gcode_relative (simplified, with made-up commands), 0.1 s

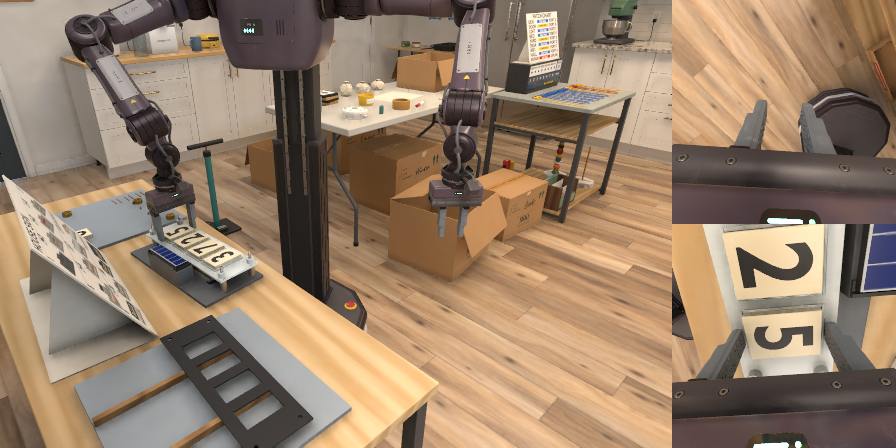R 401 -181 61, 0 0 -100, 88 -47 0, 82. L 360 517 116, 0 0 -100, 26 -97 0, 34. Base. Camera 1335 485 618, -86 -22 -46, -24 97 -1

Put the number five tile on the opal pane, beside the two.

T1 G91 G1 X-0.2 Y-0.7 Z4.6 A0.0 B0.0 C-0.3 S88.9
T2 G91 G1 X4.0 Y-4.2 Z0.0 A-0.1 B0.0 C-0.3 S34.1
